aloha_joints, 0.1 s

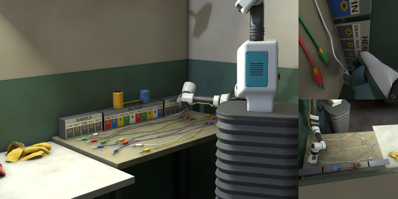R joints 14 35 76 -16 -66 14, 440 -630 864, -30 -61 -73, 90 -44 0, 2, tips 15 35 124, 16 59 126, 6 44 66, -10 40 58, -21 41 52. Torso joints 359. Base. Camera -86 1892 1442, 29 -94 -20, -96 -29 -1
[0.250, 0.614, 1.321, -0.283, -1.159, 0.241, 0.02, 0.015, 0.035, 0.124, 0.016, 0.059, 0.126, 0.006, 0.044, 0.066, -0.010, 0.040, 0.058, -0.021, 0.041, 0.052, 0.359, 0.000, 0.000, 0.000]

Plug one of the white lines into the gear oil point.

[0.126, 0.680, 1.514, -0.176, -1.154, 0.179, 0.00, 0.016, 0.044, 0.122, 0.017, 0.052, 0.124, 0.006, 0.044, 0.066, -0.011, 0.042, 0.059, -0.021, 0.041, 0.053, 0.359, 0.000, 0.000, 0.000]
